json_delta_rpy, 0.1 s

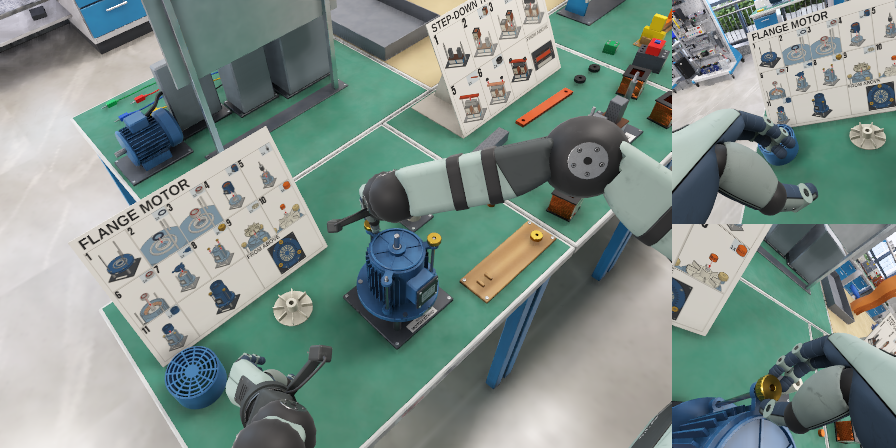R 631 -82 189, 1 -1 -100, 84 -55 1, 17, tips 10 24 104, 20 56 105, 5 52 104, -9 34 51. L 502 227 229, 22 -46 -86, -90 -43 0, 38, tips 13 -14 104, 20 -65 106, 5 -65 106, -8 -34 56. Base. Camera 179 297 902, 53 -35 -77, -64 -76 -10

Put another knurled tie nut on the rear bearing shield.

{"right": {"position": {"x": 1.1, "y": -0.5, "z": 0.1}, "rotation": {"roll": -0.1, "pitch": 0.0, "yaw": 5.9}, "grip": 0.23, "thumb": {"thumb_x": -0.1, "thumb_y": -1.1, "thumb_z": 0.0}}, "left": {"grip": 0.47}}
